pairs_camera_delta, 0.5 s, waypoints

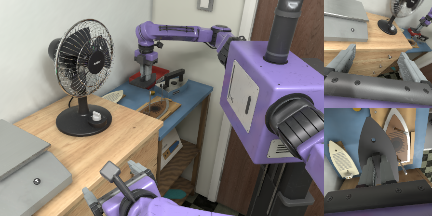R -75 -143 1399, -5 85 52, 85 31 -43, 16. L -102 148 619, -48 -14 86, 81 -44 38, 94. Base. Camera 775, 5 -85 -52

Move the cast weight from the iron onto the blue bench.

R: position x=-54 y=+64 z=+80 rotation rx=+0.3 ry=-0.2 rz=+0.4 grip=-16 | L: position x=+1 y=+0 z=-1 rotation rx=+0.1 ry=+0.0 rz=+0.1 | base forward=+0 left=+0 turn_left=+0.0
